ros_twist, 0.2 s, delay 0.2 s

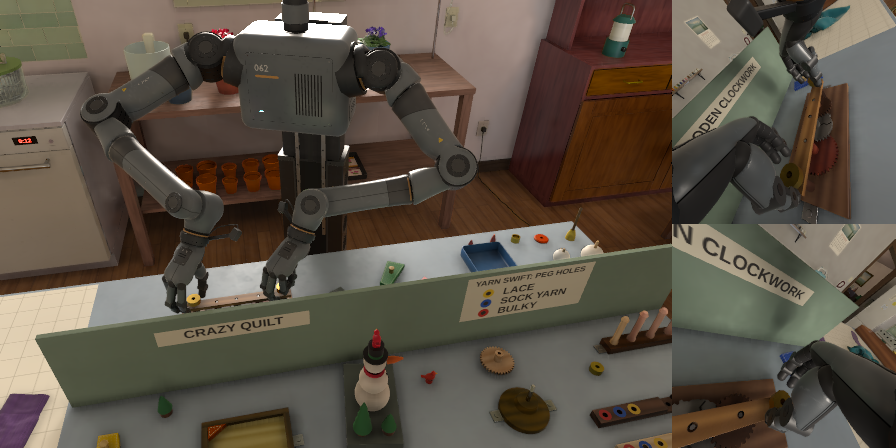R 519 -143 87, 0 0 -100, 96 -29 0, 41, tips 19 17 124, 26 75 125, 6 74 124, -13 40 66. L 437 47 85, 0 0 -100, -91 42 0, 43, tips 14 -15 124, 26 -75 125, 6 -75 124, -13 -41 66. Base. Camera 1246 337 913, -79 -15 -60, -20 98 1

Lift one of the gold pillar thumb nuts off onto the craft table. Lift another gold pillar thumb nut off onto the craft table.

right_twist: {linear: {x: -0.003, y: 0.003, z: 0.001}, angular: {x: 0.00, y: 0.00, z: 0.00}}
right_gripper: {position: 0.039}
right_thumb: {thumb_x: -0.002, thumb_y: 0.006, thumb_z: -0.001}
right_index: {index_x: 0.000, index_y: 0.000, index_z: 0.000}
right_middle: {middle_x: 0.000, middle_y: 0.000, middle_z: 0.000}
right_ring: {ring_x: 0.000, ring_y: 0.000, ring_z: 0.000}
left_twist: {linear: {x: -0.005, y: 0.003, z: 0.002}, angular: {x: 0.00, y: 0.00, z: 0.00}}
left_gripper: {position: 0.039}
left_thumb: {thumb_x: 0.004, thumb_y: -0.009, thumb_z: -0.003}
left_index: {index_x: 0.000, index_y: 0.000, index_z: 0.000}
left_middle: {middle_x: 0.000, middle_y: 0.000, middle_z: 0.000}
left_ring: {ring_x: 0.000, ring_y: 0.000, ring_z: 0.000}
cmd_vel: {linear: {x: 0.000, y: 0.000}, angular: {z: 0.00}}
